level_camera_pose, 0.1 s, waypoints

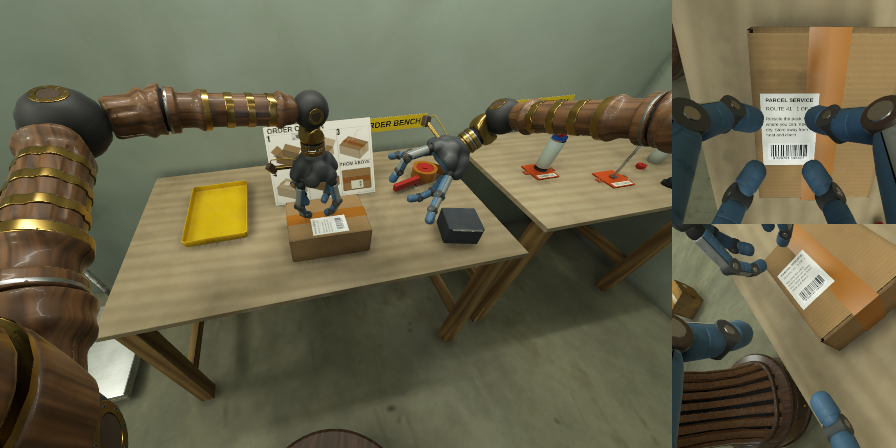R 189 463 607, -75 64 -15, 63 77 12, 79, tips 0 -49 179, 146 0 158, 0 50 179, -140 0 163. L -58 531 610, 0 100 1, -83 -1 55, 56, tips 0 38 179, 37 0 179, 0 -38 179, -38 0 179. Base. Head 9 45. Camera 733, 0 71 71, 100 0 0
R547616402425564485563577512079t500500500i500500500m500500500r500500500 L486633403500600501417499555056t500500500i500500500m500500500r500500500 B500500500 E500500

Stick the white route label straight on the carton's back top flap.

R547616402425564485563577512080r494500494 L475628399500600501417500555064t500504500i504500500m500496500r496500500 B500500499 E501500
